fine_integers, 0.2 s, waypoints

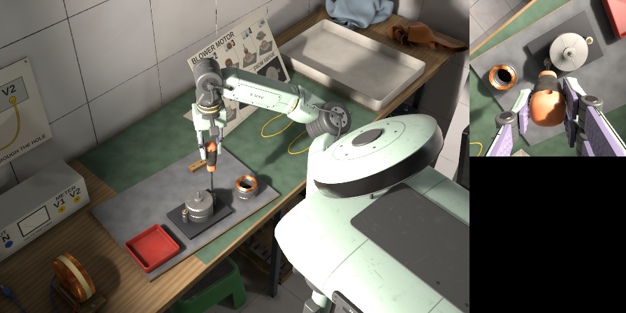R 630 9 1107, 1 0 -100, 49 87 0, 31. Base. Camera -247 676 2148, 54 -47 -70, -65 -76 0
63017,901,110740,7970,30295,-3,3105,0,0,0

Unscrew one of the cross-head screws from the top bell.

63147,1053,110540,-279,31327,35,2181,-2,0,0
